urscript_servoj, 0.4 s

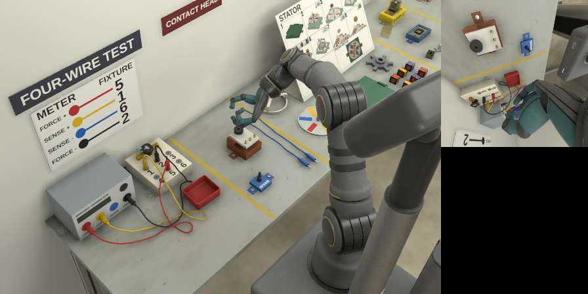R joints 31 26 -4 91 51 84 113, 510 -93 202, 74 63 -22, -54 38 -75, 8, tips 15 25 91, 15 54 92, 5 37 62. Torso joints 503. Base. Camera -186 640 1130, 49 -49 -72, -71 -70 -1
servoj([0.5358, 0.4550, -0.0688, 1.5943, 0.8919, 1.4612, 1.9649])
rq_move(229)
set_thumb([0.015, 0.025, 0.091])
set_index([0.015, 0.054, 0.092])
set_middle([0.005, 0.037, 0.062])
set_torso([0.503])
set_base([0.000, 0.000, 0.0000])

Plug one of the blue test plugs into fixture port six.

servoj([0.6385, 0.5181, -0.0395, 1.4411, 0.7591, 1.5888, 1.3200])
rq_move(228)
set_index([0.014, 0.055, 0.092])
